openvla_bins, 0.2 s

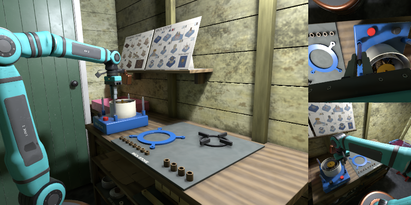R -234 -32 1163, 3 98 18, -71 -10 70, 13. Camera 391, -4 -98 -18

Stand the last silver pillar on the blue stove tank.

128 136 129 128 128 128 21
